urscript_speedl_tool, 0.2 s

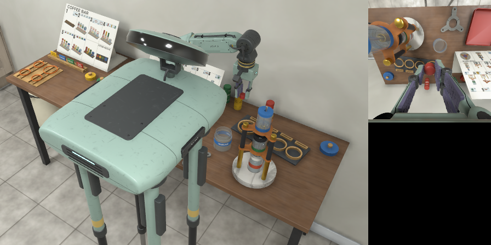R 254 915 1220, 5 100 8, -82 -1 57, 24. Base. Camera 1253, 1 66 75, 100 -2 0

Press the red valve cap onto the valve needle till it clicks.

speedl(in_tool([0.041, -0.102, -0.074, 0.14, 0.00, 1.16]), a=5)
rq_move(231)
set_base([0.000, 0.000, 0.00])
